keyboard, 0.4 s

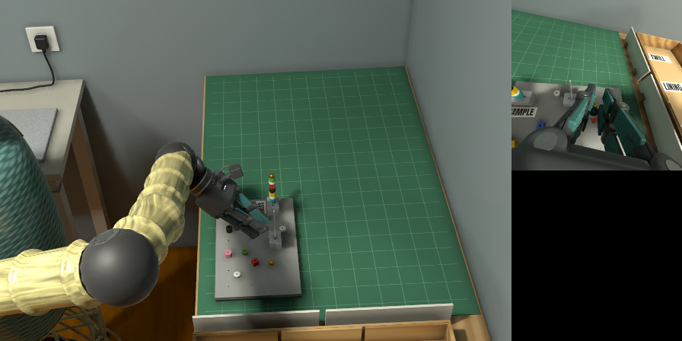R -49 1190 1124, 70 70 -15, -21 0 -98, 15. Camera 1315, -3 67 74, 100 4 0

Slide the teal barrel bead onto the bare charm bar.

> d19 r31 w49 q1 x4
